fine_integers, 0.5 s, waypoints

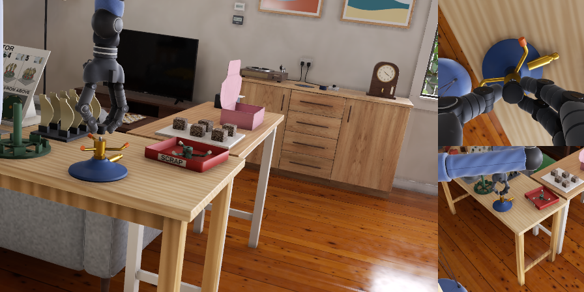R 420 -662 137, 0 1 -100, 8 -100 -1, 21, tips 0 -22 176, 15 22 178, -15 21 178. Base. Camera -625 -103 431, 70 -67 -26, -66 -74 12
41970,-66172,13691,-31322,-1183,-26,2092,0,-2230,17612,1517,2155,17775,-1517,2068,17751,0,0,0

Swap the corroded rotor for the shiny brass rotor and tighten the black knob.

42240,-66161,12977,-31432,-1184,6,567,0,-1400,17310,1517,1439,17562,-1517,1461,17548,1,-2,5
